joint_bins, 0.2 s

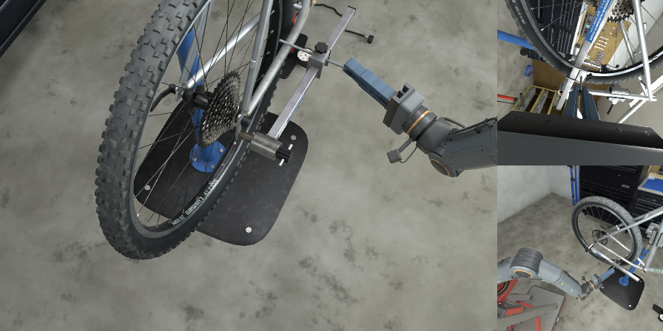R joints 77 50 107 -38 -76 -84, 365 -712 1064, 77 -64 9, 3 17 98, 9. Torso joints 688. Camera 467 47 2054, 8 -45 -89, -99 -11 -3

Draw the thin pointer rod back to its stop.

131 127 131 126 126 128 0 128
